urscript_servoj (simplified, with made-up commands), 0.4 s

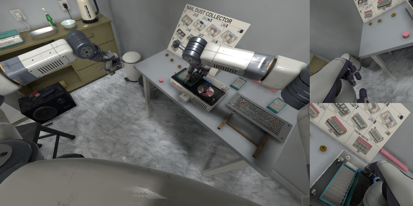R joints 89 17 -95 85 54 -91 105, 641 -60 90, 3 4 -100, 82 -57 0, 96, tips 15 -13 123, 21 98 125, 4 99 125, -12 99 121, -28 92 108. L joints 65 72 -64 110 65 -62 32, 557 342 104, 0 0 -100, -99 13 0, 11, tips 17 -29 106, 18 -66 108, 7 -43 74, -10 -40 66, -21 -40 59. Torso joints 600. Base. Head 14 54. Camera 120 18 521, 56 14 -81, 25 -97 0
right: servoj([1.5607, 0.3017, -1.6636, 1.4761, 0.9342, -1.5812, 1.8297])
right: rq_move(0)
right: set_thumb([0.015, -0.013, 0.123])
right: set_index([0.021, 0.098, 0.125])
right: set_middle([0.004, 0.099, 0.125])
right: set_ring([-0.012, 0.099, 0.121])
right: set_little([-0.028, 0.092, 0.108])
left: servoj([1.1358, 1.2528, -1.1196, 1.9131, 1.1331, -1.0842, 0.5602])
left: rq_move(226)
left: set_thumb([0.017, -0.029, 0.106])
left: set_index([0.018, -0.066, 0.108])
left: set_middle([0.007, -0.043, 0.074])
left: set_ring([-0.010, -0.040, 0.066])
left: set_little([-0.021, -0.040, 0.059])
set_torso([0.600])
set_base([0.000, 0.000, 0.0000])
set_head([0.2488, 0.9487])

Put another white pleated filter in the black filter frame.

right: servoj([1.5405, 0.3405, -1.6378, 1.5045, 0.9306, -1.5339, 1.8503])
right: rq_move(39)
right: set_thumb([0.014, 0.004, 0.127])
right: set_index([0.021, 0.089, 0.126])
right: set_middle([0.004, 0.093, 0.126])
right: set_ring([-0.012, 0.099, 0.122])
right: set_little([-0.028, 0.092, 0.109])
left: servoj([1.1351, 1.2537, -1.1196, 1.9117, 1.1345, -1.0823, 0.5585])
left: set_thumb([0.017, -0.028, 0.106])
left: set_index([0.017, -0.066, 0.107])
left: set_middle([0.006, -0.043, 0.074])
set_base([0.000, 0.000, -0.0005])
set_head([0.2492, 0.9471])
